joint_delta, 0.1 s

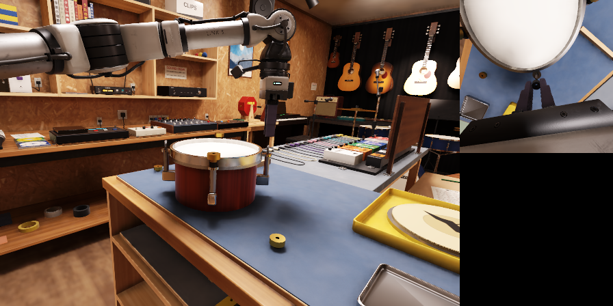R joints -22 104 88 58 -101 -99 8, 879 -92 179, 0 -1 -100, 71 70 0, 16. Torso joints 586. Base. Camera 394 -431 263, 70 67 -24, 70 -71 5

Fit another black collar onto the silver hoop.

R496489502511507509495485 B500500500
